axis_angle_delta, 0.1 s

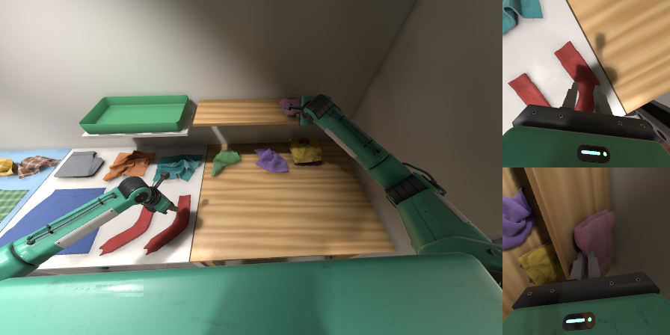R 797 -258 340, 79 0 -61, 61 0 79, 8. L 462 318 123, 18 -17 -97, -65 -76 1, 31. Base. Head -3 52. Camera 130 -3 792, 62 -3 -79, -5 -100 0

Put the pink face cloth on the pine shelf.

right position: 0.1 0.0 0.1; rotation: -0.04 1.00 0.04 0.4; gripper: 2.3
left position: 0.0 0.0 0.0
base: 0.0 0.0 0.0
